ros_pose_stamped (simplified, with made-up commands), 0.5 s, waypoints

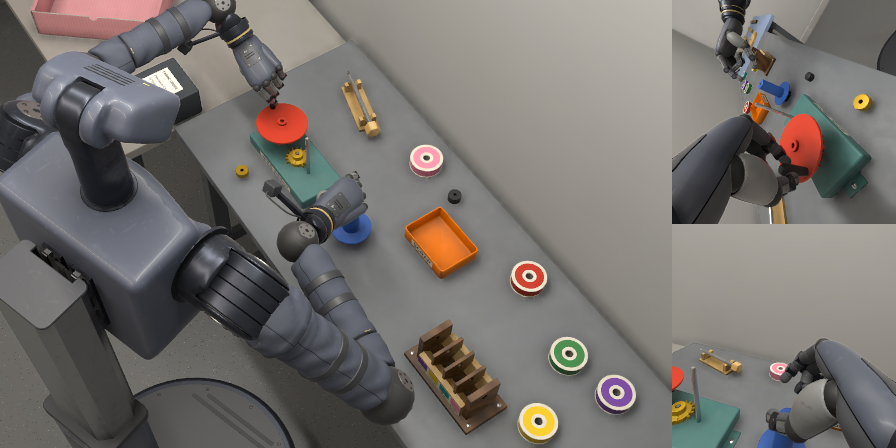R 478 -81 161, 50 40 -76, 86 -34 38, 21, tips 15 21 124, 15 72 125, 6 43 74, -10 40 66, -22 39 59. L 595 191 126, 27 -23 -94, 45 89 -9, 2, tips 16 -36 124, 16 -60 125, 7 -45 63, -10 -43 56, -22 -42 51. Base. Camera -386 -749 1732, 43 33 -84, 62 -79 0
right_pose: {position: {x: 0.4784, y: -0.0810, z: 0.1614}, orientation: {x: -0.744, y: -0.574, z: -0.343, w: 0.006}}
right_gripper: {position: 0.0213}
right_thumb: {thumb_x: 0.0147, thumb_y: 0.0214, thumb_z: 0.1240}
right_index: {index_x: 0.0148, index_y: 0.0720, index_z: 0.1250}
right_middle: {middle_x: 0.0062, middle_y: 0.0435, middle_z: 0.0743}
right_ring: {ring_x: -0.0100, ring_y: 0.0402, ring_z: 0.0659}
right_little: {little_x: -0.0216, little_y: 0.0393, little_z: 0.0594}
left_pose: {position: {x: 0.5945, y: 0.1907, z: 0.1256}, orientation: {x: 0.219, y: 0.959, z: -0.081, w: 0.158}}
left_gripper: {position: 0.0020}
left_thumb: {thumb_x: 0.0165, thumb_y: -0.0356, thumb_z: 0.1240}
left_index: {index_x: 0.0155, index_y: -0.0601, index_z: 0.1254}
left_middle: {middle_x: 0.0065, middle_y: -0.0450, middle_z: 0.0626}
left_ring: {ring_x: -0.0104, ring_y: -0.0426, ring_z: 0.0560}
left_little: {little_x: -0.0219, little_y: -0.0419, little_z: 0.0510}
base: {forward: 0.0000, left: 0.0000, turn_left: 0.000}

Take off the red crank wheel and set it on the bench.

right_pose: {position: {x: 0.4782, y: -0.0810, z: 0.1616}, orientation: {x: -0.744, y: -0.574, z: -0.343, w: 0.006}}
right_gripper: {position: 0.0216}
right_thumb: {thumb_x: 0.0146, thumb_y: 0.0211, thumb_z: 0.1240}
right_index: {index_x: 0.0145, index_y: 0.0722, index_z: 0.1250}
right_middle: {middle_x: 0.0061, middle_y: 0.0435, middle_z: 0.0740}
right_ring: {ring_x: -0.0100, ring_y: 0.0402, ring_z: 0.0660}
right_little: {little_x: -0.0214, little_y: 0.0393, little_z: 0.0595}
left_pose: {position: {x: 0.5915, y: 0.1929, z: 0.1407}, orientation: {x: 0.175, y: 0.968, z: -0.075, w: 0.162}}
left_gripper: {position: 0.0000}
left_thumb: {thumb_x: 0.0187, thumb_y: -0.0527, thumb_z: 0.1179}
left_index: {index_x: 0.0190, index_y: -0.0404, index_z: 0.1172}
left_middle: {middle_x: 0.0064, middle_y: -0.0445, middle_z: 0.0631}
left_ring: {ring_x: -0.0105, ring_y: -0.0423, ring_z: 0.0561}
left_little: {little_x: -0.0214, little_y: -0.0418, little_z: 0.0511}
